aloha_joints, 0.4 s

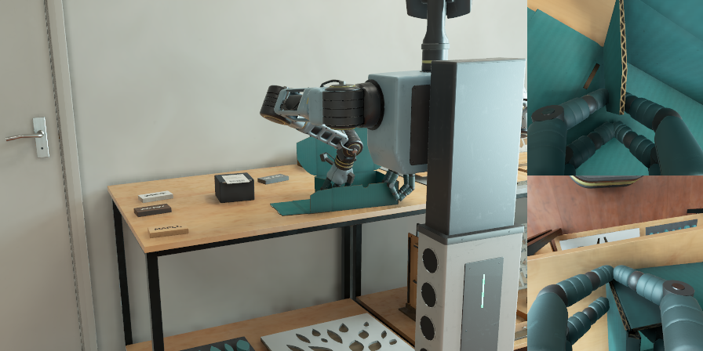R joints 55 50 -74 110 72 -76 -29, 428 -139 29, 2 22 -98, 7 97 22, 0, tips 18 -8 128, 19 6 127, -19 9 130, -19 -13 129. L joints 89 17 -117 94 -125 62 28, 524 36 24, 47 1 -88, 37 -91 18, 0, tips 19 1 129, 19 -12 130, -19 -6 127, -19 3 129. Torso joints 689. Base. Camera -1174 869 545, 92 -32 -23, -33 -94 -3
[1.548, 0.295, -2.043, 1.643, -2.184, 1.074, 0.487, 0.00, 0.019, 0.001, 0.129, 0.019, -0.012, 0.130, -0.019, -0.006, 0.127, -0.019, 0.003, 0.129, 0.965, 0.869, -1.288, 1.912, 1.249, -1.319, -0.511, 0.00, 0.018, -0.008, 0.128, 0.019, 0.006, 0.127, -0.019, 0.009, 0.130, -0.019, -0.013, 0.129, 0.689, 0.000, 0.000, 0.000]

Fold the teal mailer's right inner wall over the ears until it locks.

[1.523, 0.280, -2.054, 1.617, -2.191, 1.058, 0.489, 0.00, 0.019, -0.017, 0.118, 0.019, 0.018, 0.112, -0.019, 0.017, 0.113, -0.019, -0.024, 0.110, 0.967, 0.867, -1.286, 1.904, 1.255, -1.322, -0.515, 0.05, 0.018, -0.012, 0.130, 0.019, 0.011, 0.129, -0.019, 0.008, 0.129, -0.019, -0.017, 0.130, 0.688, 0.000, 0.000, 0.000]
